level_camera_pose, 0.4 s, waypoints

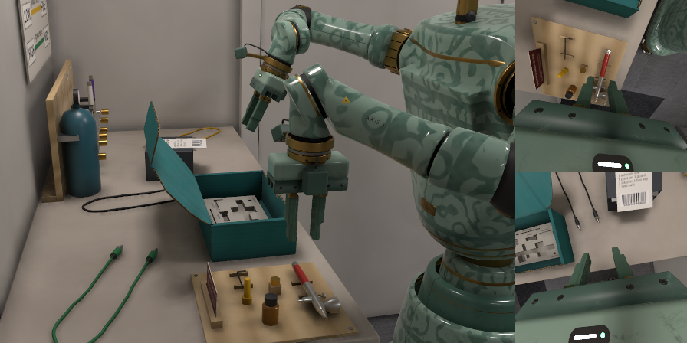R -11 338 1243, -41 90 -11, -23 1 97, 40. L 77 381 779, -2 100 -1, 97 2 22, 27. Base. Camera 483, 1 34 94, 100 -2 0
R497585561459590489477501597040 L519595445498600499597502522027 B500500500

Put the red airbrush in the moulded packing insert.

R497585561459591489477501597040 L521614445499600500597501523027
